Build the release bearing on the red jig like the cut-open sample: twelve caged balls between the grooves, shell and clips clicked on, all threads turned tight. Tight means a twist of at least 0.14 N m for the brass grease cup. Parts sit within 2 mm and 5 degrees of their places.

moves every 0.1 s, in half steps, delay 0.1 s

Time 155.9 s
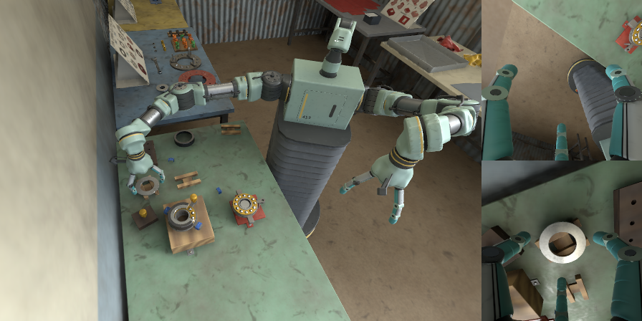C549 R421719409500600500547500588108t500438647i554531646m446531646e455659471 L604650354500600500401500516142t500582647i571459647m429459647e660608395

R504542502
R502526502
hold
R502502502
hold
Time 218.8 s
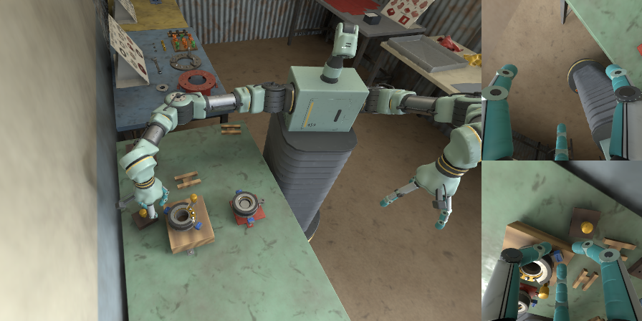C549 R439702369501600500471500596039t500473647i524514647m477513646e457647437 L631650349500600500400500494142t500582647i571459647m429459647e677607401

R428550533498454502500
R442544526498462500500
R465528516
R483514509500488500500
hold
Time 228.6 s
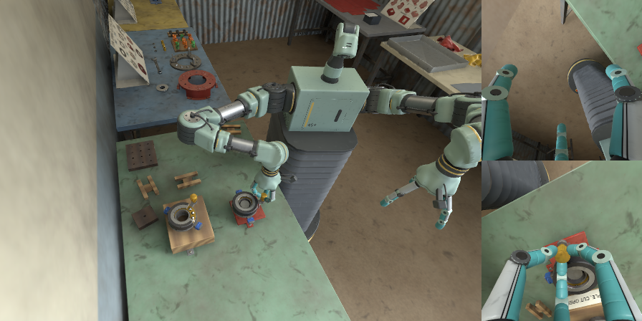C549 R538713392500600500437500423018t500484646i516508646m485509645e471647413 L631650349500600500400500494142t500582647i571459647m429459647e676608401

R498502502500652500500
R498504502500654500500
R498502502500654500500
R498502502500654500500
R496502502500654500500
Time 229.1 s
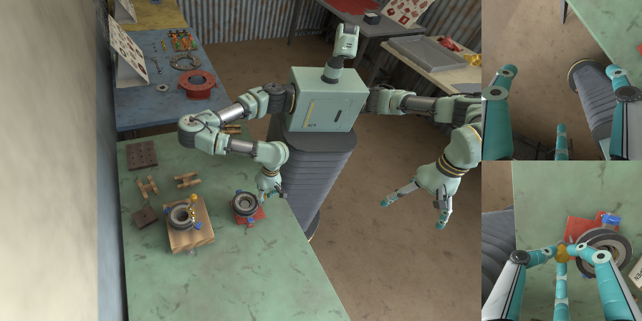C549 R538713392500600499401500510018t500484646i516508646m485508645e471652413 L632650349500600500400500494142t500582647i571459647m429459647e676608401

R496502504502652500500
R496502504502652500500
R498502504502654500500
R498502504500654500500
R498502504500654500500
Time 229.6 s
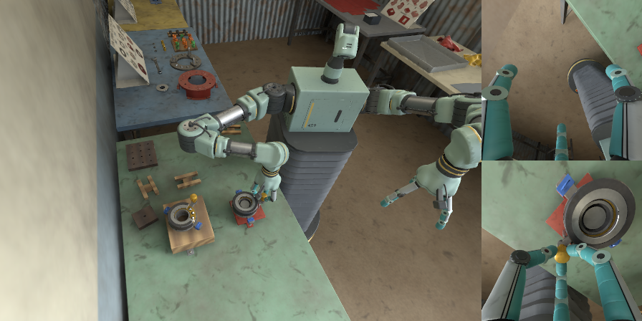C549 R538713392500600500455500589018t500484646i515508646m485508645e471657413 L632650349500600500400500494142t500582647i571459647m429459647e676608401

R498502504500652500500
R498502504502652500500
R498502504502652500500e502528500
R500502504502654500500
R500502504500654500500
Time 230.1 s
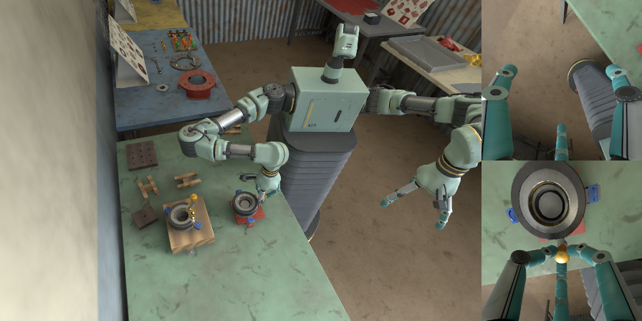C549 R538713392500600499550500586018t500484646i515509646m485509645e471663413 L631650349500600500400500494142t500582647i571459647m429459647e676608401

R500502504500654500500
R500502504500650500500
R500502504500636500500
R500502504500614500500i467482475m530481476
R500502504500576500500
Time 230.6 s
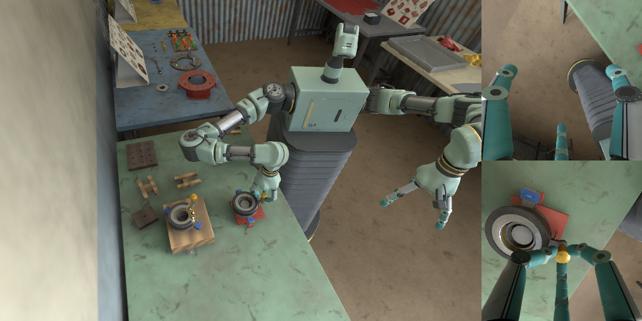C549 R538713392500600499600500506018t500484646i515509646m485509645e472668413 L631650349500600500400500494142t500582647i571459647m429459647e676607401

hold
R500502502500518500500
hold
hold
hold
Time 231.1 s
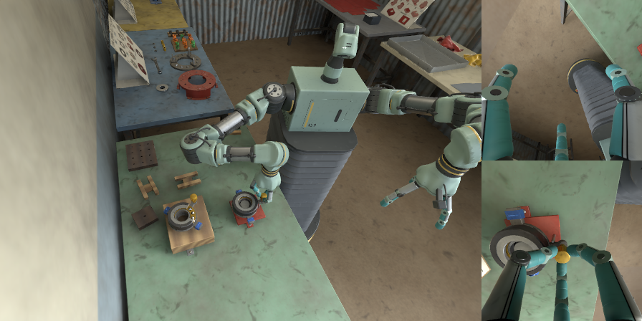C549 R538713392500600499596500473018t500484646i515509646m485509645e473671413 L631650349500600500400500494142t500582647i571459647m429459647e676607401

Rt500520489i474485483m524485484
Rt500507497i490495496m509494496
Rt500499500i501500500m499500500
Rt500498500i501501500m499501500
Rt500497500i502501500m498501500
Rt500496500i503502500m497502500
Rt500493500i505503499m494503500
hold
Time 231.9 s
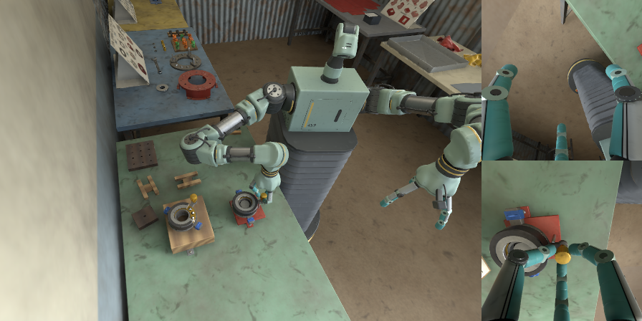C549 R537714392500600499596500473025t500480646i519511647m482510646e473671413 L631650348500600500400500494142t500582647i571459647m429459647e676608401

Ri503502500m497502501
Rt500496501
R502496502i500500501
R502488502
R502482500500496500500t500496501
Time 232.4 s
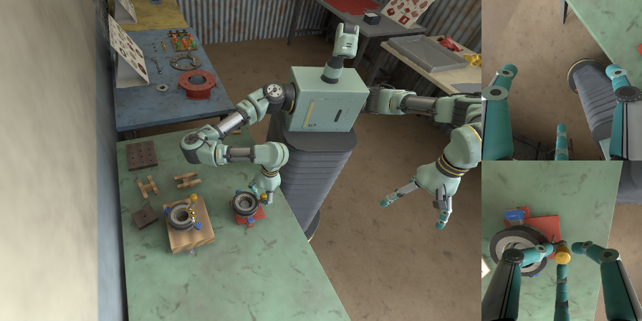C549 R538714392500600499596500473035t500475646i523513647m477513647e473671413 L631650349500600500400500494142t500582647i571459647m429459647e676607401

R502482500500476500500t500497501
R502486500500448500500t500499501
R502492500500412500500t500501500
R502496502500384500500
R502496502500366500500
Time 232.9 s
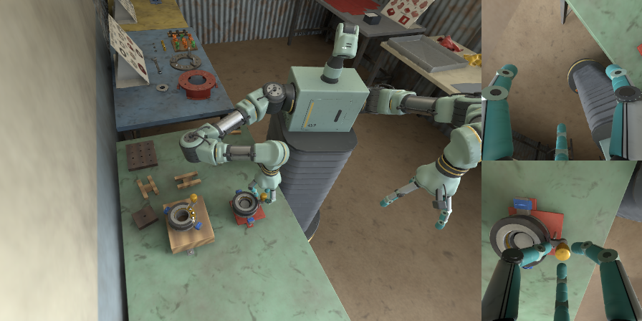C549 R538712392500600500600500501037t500473647i522513647m477513647e473668412 L631650349500600500400500494142t500582647i571459647m429459647e676607401

R502496502500360500500t500501500
R502496502500356500500
R502496502500356500500
R502498502500354500500
R502498504500354500500
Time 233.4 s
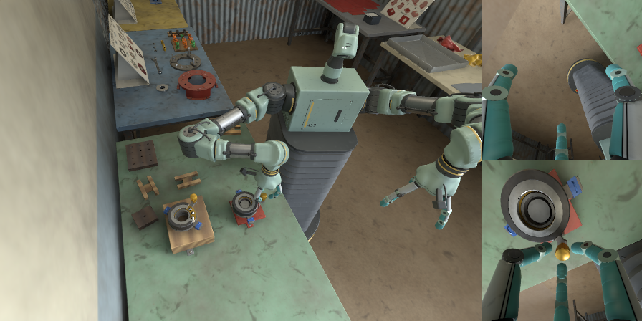C549 R538711392500600500559500581036t500474647i522513647m477513647e471662412 L631650349500600500400500494142t500582647i571459647m429459647e676607401

R502498502498354500500
R502496502498354500500
R502496502498356500500
R500496502500356502500
R500498504500356502500
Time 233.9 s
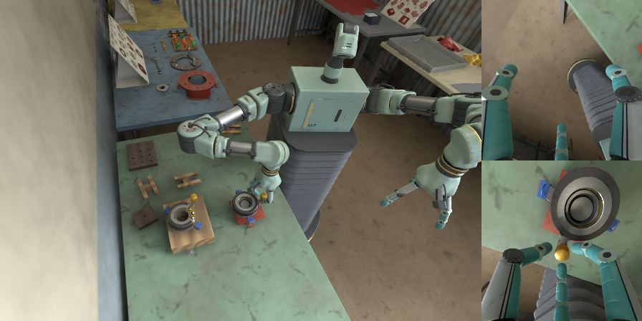C549 R538711392500600500468500595036t500474647i522513647m477513647e471657413 L631650349500600500400500494142t500582647i571459647m429459647e676607401

R502498502500354500500
R502498502500354500500
R502496502500354500500
R502496502500354500500
R502496504500354500500
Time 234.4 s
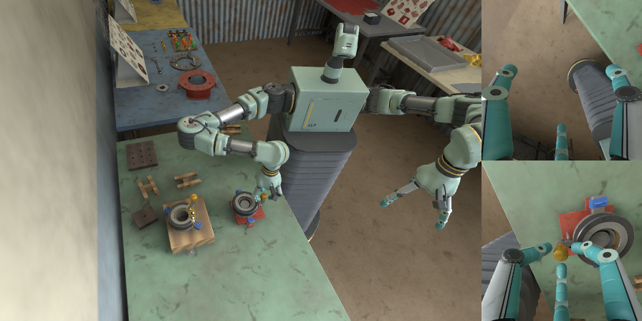C549 R538712392500600500404500528036t500474647i522513647m477513647e471652413 L631650349500600500400500494142t500582647i571459647m429459647e676607401

R502496502500354500500e504470498
R502498502500356500500
R502498502500356500500
R502498502500354500500
R500496502500354500500
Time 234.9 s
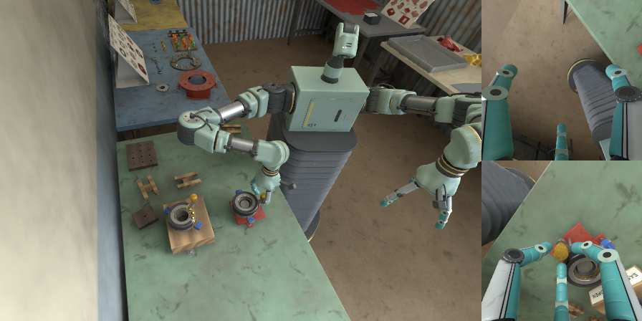C549 R538712392500600500422500437036t500474647i522513647m477513647e471647413 L631650349500600500400500494142t500582647i571459647m429459647e676607401

R502496502500356500500
R502496502500372500500
R502498502500392500500
R502504504500428500500
R502508504
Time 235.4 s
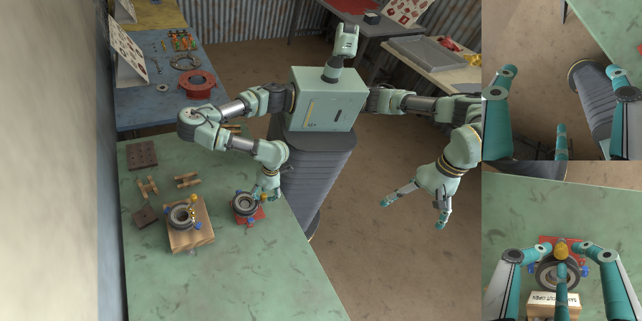C549 R538711392500600500497500400036t500474647i522513647m477513647e471643413 L631650349500600500400500494142t500582647i571459647m429459647e676607401

R502508502
hold
R500500502
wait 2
Rt500505500i496498500m503498501
Rt500506500i495497500m504498501
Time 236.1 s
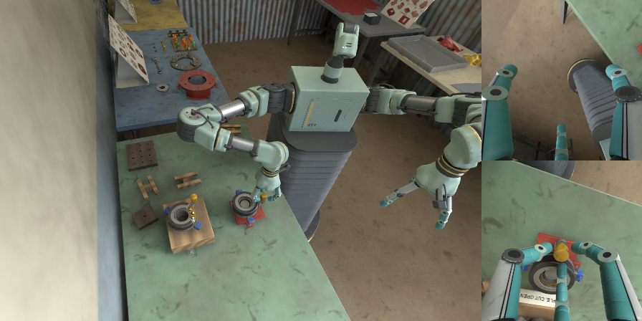C549 R538713392500600500508500400036t500474647i522513647m478513646e472643413 L631650349500600500400500494142t500582647i571459647m429459647e676607401

Rt500506500i495497500m504498500
Rt500506500i495497500m506497500
Rt500501499i495497499
Ri499499499m505497499
Rm505497499
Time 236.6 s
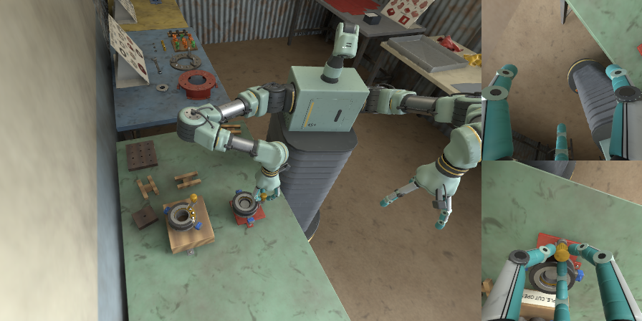C549 R538713392500600500508500400023t500480647i517510647m483510647e471643413 L631650349500600500400500494142t500582647i571459647m429459647e676607401

Rm505497500
Rt500505498i493495497m506496497
Rt500516493i480488489m518490489
Rt500521489i474485483m524486482
R502498504t500520490
R502500502498504500500t500519490m523487484
R502500502498526500500i476485484
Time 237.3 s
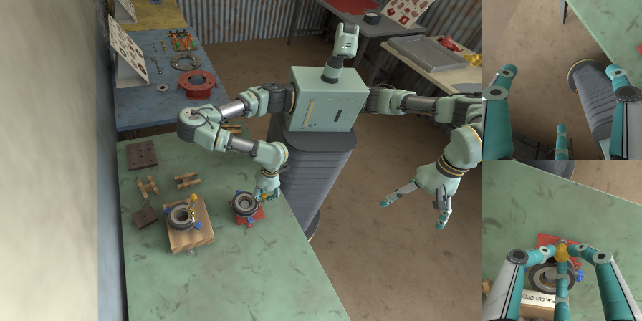C549 R538713392500600500508500400018t500481646i515509646m487508646e471644413 L631650349500600500400500494142t500582647i571459647m429459647e676607401

R504500502500554500500
R504500502500592500500t500520490i474484483m524486483
R504500502500620500500t500522488i472483480m527484480
R502500502500638500500t500525486i469481476m530483476
R502500502500648500500t500526484i468480474m531482474e500520498
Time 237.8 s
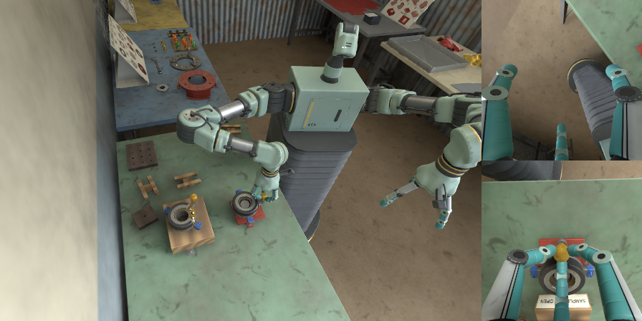C549 R538713392500600500471500404018t500482646i515509646m487508646e471646413 L631650349500600500400500494142t500582647i571459647m429459647e676607401

R502498502500650500500t500526485i468480475
R502498502500652500500
R502498500500652500500
R502498500500652500500
R502498500498652500500
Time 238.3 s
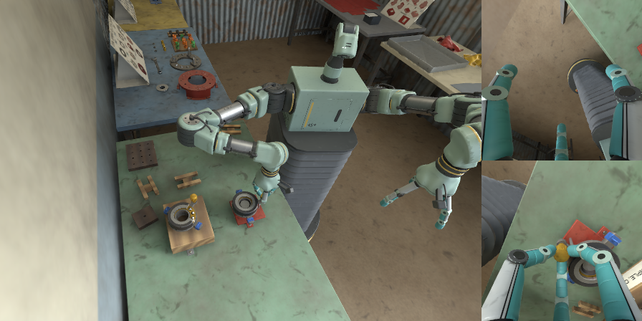C549 R538713392500600500404500471018t500482645i515509646m487508646e471650413 L631650349500600500400500494142t500582647i571459647m429459647e676607401

R502498498498652500500
R502498498498652500500
R500498498500654500500
R500498498500654500500
R500498498500654500500
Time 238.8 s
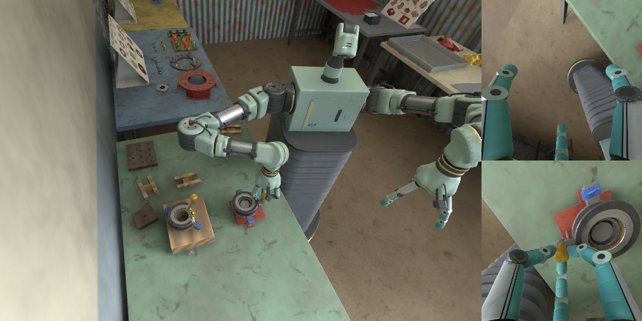C549 R538713392500600500423500564018t500482645i515509646m487507646e471655413 L631650349500600500400500494142t500582647i571459647m429459647e676607401

R498498498500652500500
R498498498500652500500
R498498498500652500500
R498498498500652500500i469479475m532483474
R496498500500652500500
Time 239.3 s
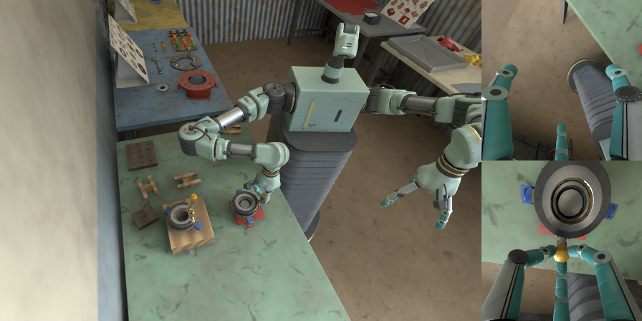C549 R538713392500600500513500599018t500482645i514510646m487508646e471661413 L632650349500600500400500494142t500582647i571459647m429459647e676607401

R496498500500652500500
R496498502500654500500
R496498502500650500500e506526500
R496498502500636502500
R496498504500614500500
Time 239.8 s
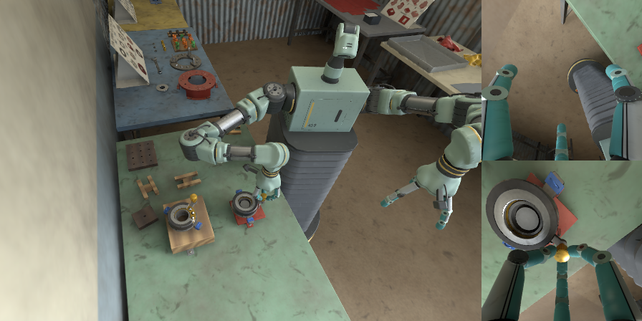C549 R538713392501600500590500543018t500482645i515510646m487508646e472667413 L632650349500600500400500494142t500582647i571459647m429459647e676607401

R498498504500576500500
R498498504500542500500
hold
hold
hold
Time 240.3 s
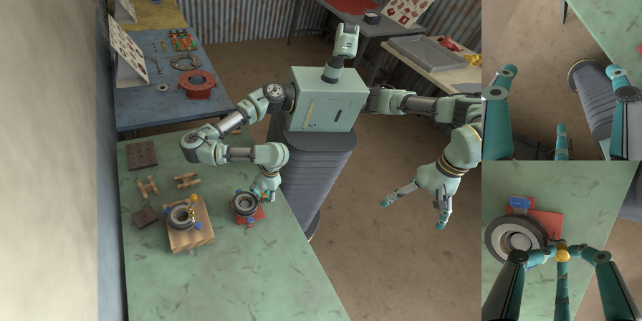C549 R538713392500600500600500494018t500482645i515510646m488508646e473669413 L631650349500600500400500494142t500582647i571459647m429459647e676607401

hold
Rt500519490i476483483m524486482
Rt500507497i491493495m509495495
Rt500499500i501500500m499500500
Rt500498500i501501500m498501500
Rt500497500i502501500m498501500
R500498502t500496500i503501500m497501500
Rt500495500i505502500m493503500
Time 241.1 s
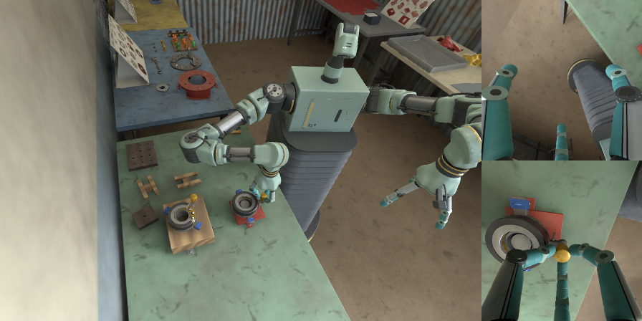C549 R538713392500600500600500493024t500480646i517512646m485510646e472669413 L631650349500600500400500494142t500582647i571459647m429459647e676607401

Rt500496501i504501500m493503500
Rt500496501m495502500
Rt500495502
Rt500495502
R500490502t500494502
R500486502500496500500t500494502
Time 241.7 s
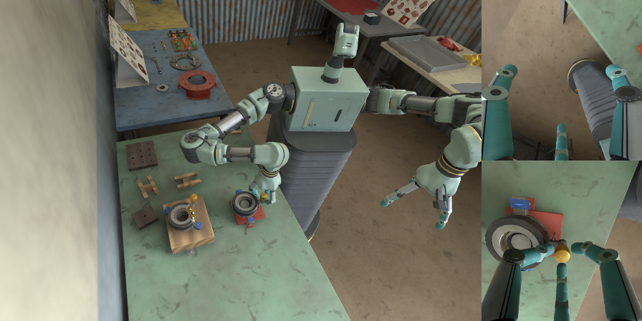C549 R538713392500600500600500493034t500477646i522513646m478513646e473669413 L631650349500600500400500494142t500582647i571459647m429459647e676607401

R500486502500474500500t500493502
R500490502500446500500t500496501
R502494502500408500500t500501499
R502494502500380500500t500503499
R502496502498362500500
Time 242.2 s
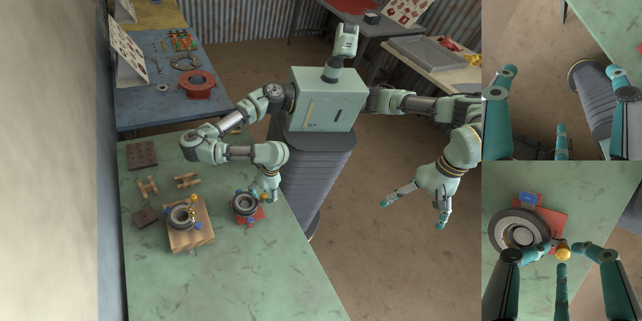C549 R538712392500600500599500515038t500471647i522513646m478513646e472667412 L631650349500600500400500494142t500582647i571459647m429459647e676607401

R502496502498354500500t500502500
R502496502498350500500
R502496502500348502500
R502498502500348502500
R502498502500348502500
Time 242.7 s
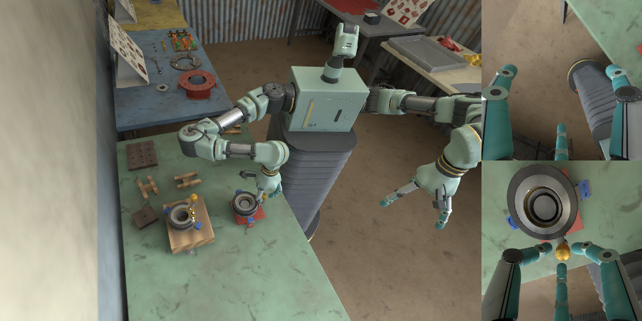C549 R538712392500600500546500589036t500474647i522513646m478513646e471661412 L631650349500600500400500494142t500582647i571459647m429459647e676607401

R502498504500348500500
R500496504500348500500
R500496504500348500500
R500496502500348500500
R502498502500348500500
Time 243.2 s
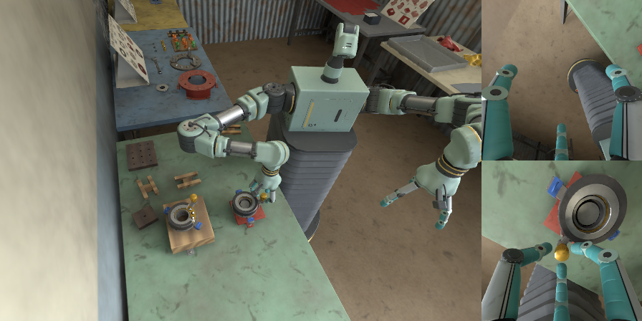C549 R538712392500600500450500586036t500474647i522513646m478513646e471655413 L631650349500600500400500494142t500582647i571459647m429459647e676607401

R502498502500348500500
R502498502500348500500
R502496502500348500500
R502496502500348500500
R502496502500348500500
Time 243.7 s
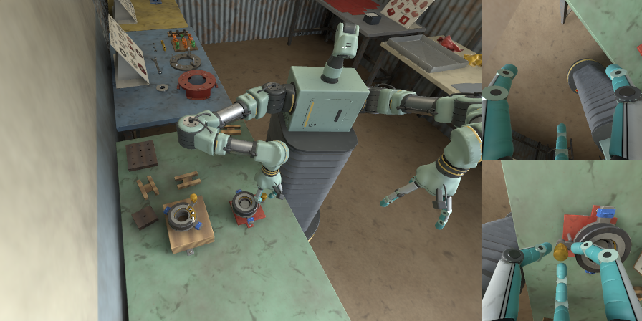C549 R538712392500600500400500504036t500474647i522513646m478513646e471651413 L631650349500600500400500494142t500582647i571459647m429459647e676607401

R502498502500348500500
R502498502500348500500
R502498502500348500500e504472498
R502496502500352500500
R502496504500366500500
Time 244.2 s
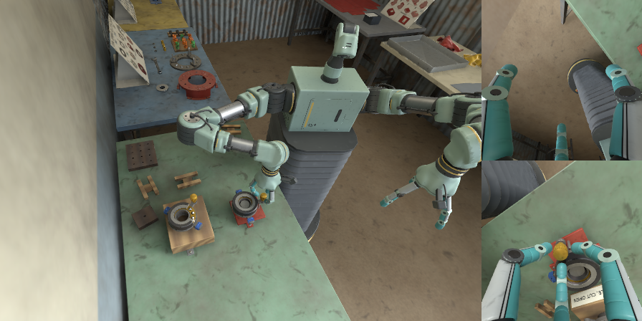C549 R538712392500600500443500418036t500474647i522513646m478513646e471646413 L631650349500600500400500494142t500582647i571459647m429459647e676607401

R502498502498388500500
R502502502500424500500
R502508502
hold
R500504502
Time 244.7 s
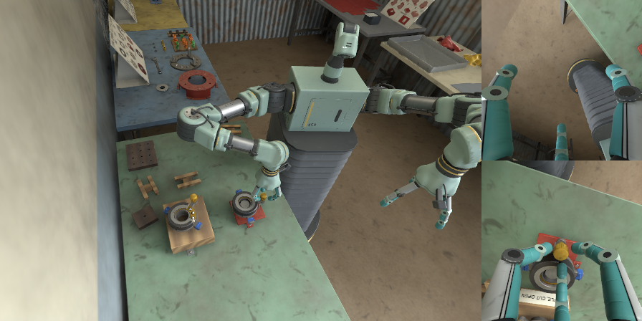C549 R538712392500600500509500400036t500474647i522513646m478513646e472643413 L631650349500600500400500494142t500582647i571459647m429459647e676607401

hold
hold
hold
Rt500505500i496498500m503498501
hold
Rt500505500i496498500m503498501
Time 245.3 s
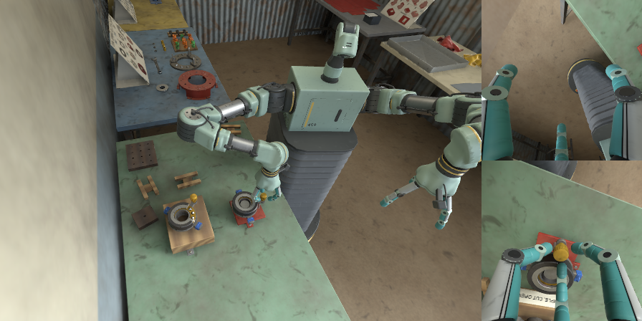C549 R538713392500600500511500401033t500475647i522513646m479512646e472643413 L631650349500600500400500494142t500582647i571459647m429459647e676607401

Rt500505500i496497500m504497500
Rt500501500i496497500m505497500
Ri496497500m505497500
R502498502i500500499m505497500
Rt500503499i498499499m502499499
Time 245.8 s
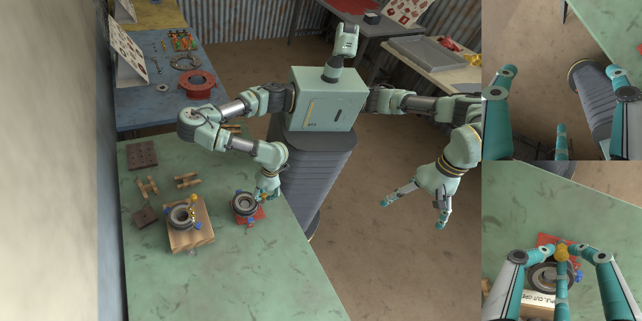C549 R538713392500600500511500401023t500479647i517510647m485509647e471644413 L631650349500600500400500494142t500582647i571459647m429459647e676607401

Rt500514494i485492492m514492491
Rt500522489i475486484m523487483
Rt500521489i475485483m524486483
R502500502
R502500502498514500500i476485484
R502500502498540500500
R502500502500574500500t500521489i475484483m525485483
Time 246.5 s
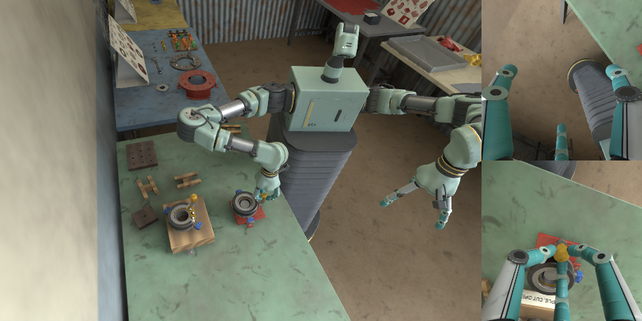C549 R538713392500600500510500401018t500481646i515509646m487508646e471644413 L631650349500600500400500494142t500582647i571459647m429459647e676607401

R502500502500606500500t500524487i472483480m527484479
R502500502500630500500t500526485i469481476m530482476
R504500502500644500500t500527484i468480475m531481474
R502498502500650500500
R502498502500652500500
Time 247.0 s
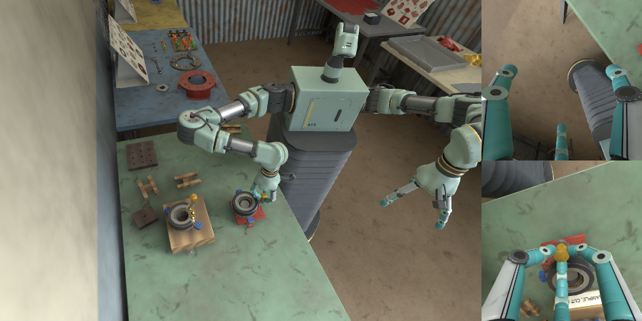C549 R538713392500600500448500415018t500482646i515509646m487508646e471647413 L631650349500600500400500494142t500582647i571459647m429459647e676607401

R502498502500652500500e500522498
R502498500500652500500
R502498500500652500500
R502498500498652500500
R502498500498652500500
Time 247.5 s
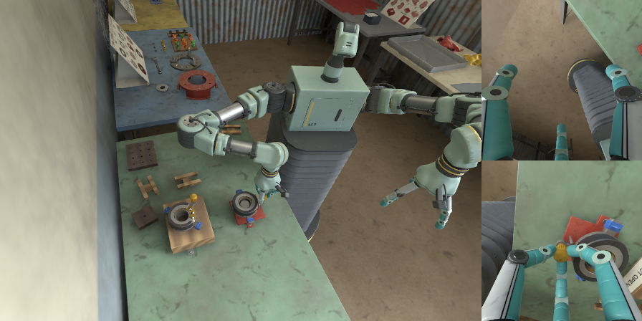C549 R538714392500600500400500498018t500482646i514509646m487508646e471652413 L631650349500600500400500494142t500582647i571459647m429459647e676607401

R502498500500652500500
R500498498500652500500
R500498498500652500500
R500498498500652500500
R500498498500652500500
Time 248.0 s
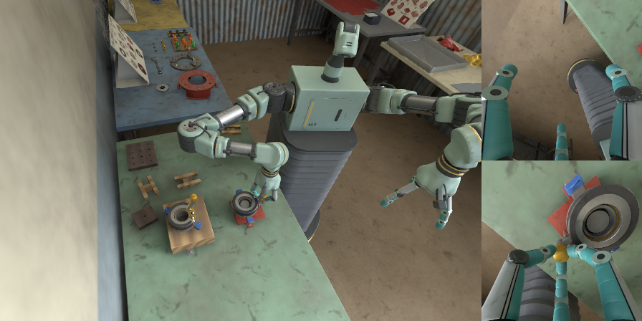C549 R538714392500600500444500583018t500482646i514509646m486508646e471657413 L631650349500600500400500494142t500582647i571459647m429459647e676607401

R498498498500652500500
R498498498500652500500
R498498500500652502500e506524496
R498498500500652502500
R498498500500652500500
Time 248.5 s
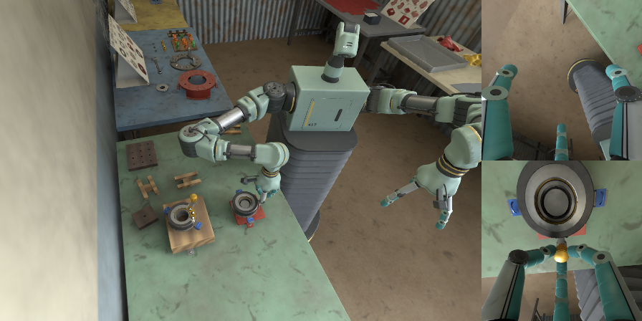C549 R538714392501600500540500592018t500482646i514510646m486508646e471663413 L632650349500600500400500494142t500582647i571459647m429459647e676607401

R496498500500652500500
R496498502500642500500
R496498502500624500500
R498498502500594500500
R498498502500558500500i470478475m532481474
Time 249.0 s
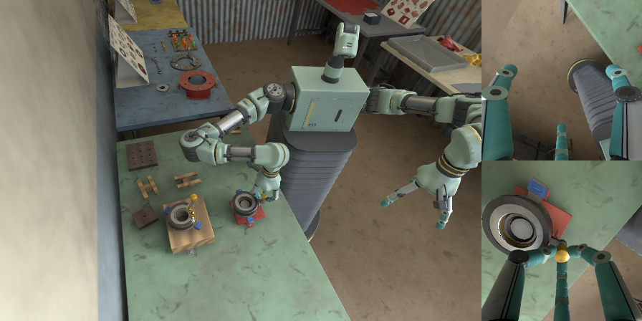C549 R538714392500600500598500520018t500482646i514510646m487508646e472668412 L632650349500600500400500494142t500582647i571459647m429459647e676607401

hold
hold
hold
hold
hold
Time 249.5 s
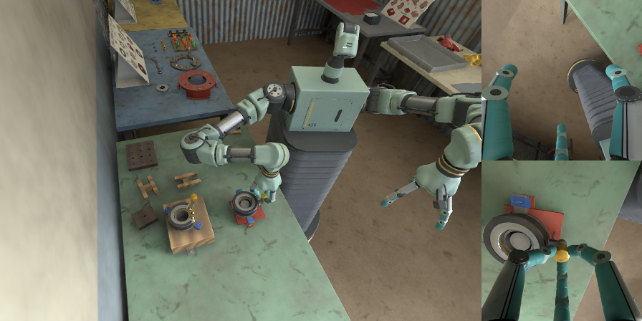C549 R538714392500600500600500495018t500482646i515509646m487508646e473670413 L631650349500600500400500494142t500582647i571459647m429459647e676607401

Rt500514493i483488490m518489489
Rt500499500i499500500m501500500
Rt500499500i501500500m499501500
R498498504t500497500i502501500m498501500
Rt500497500i502501500m497501500
Rt500494500i505502500m493503500
Ri505502500m492503500
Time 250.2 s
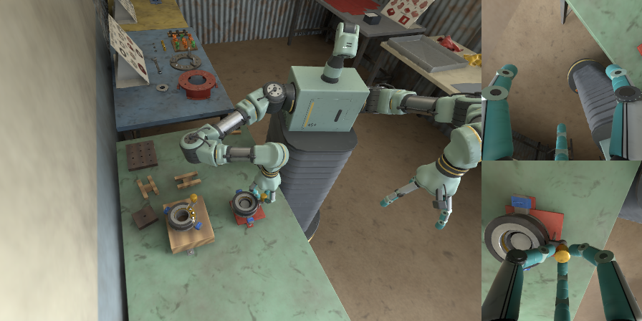C549 R538714392500600500600500495025t500479646i518512647m484511647e473670413 L631650349500600500400500494142t500582647i571459647m429459647e676607401

Rt500494501i504501500m495502500
Rt500493502
Rt500493502
R500494502t500492502
R500488502t500492503
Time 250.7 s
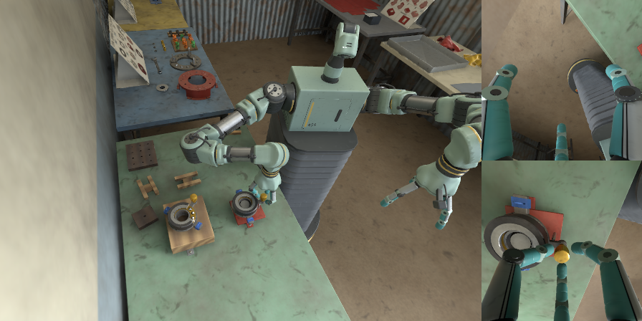C549 R538714392500600500600500495034t500477645i522513647m478513647e473670413 L631650349500600500400500494142t500582647i571459647m429459647e676607401

R498484502500486500500t500492503
R498486502500460500500t500492503
R500492502500426500500t500497501
R502496502500394500500t500503499
R502496502500370502500t500505499
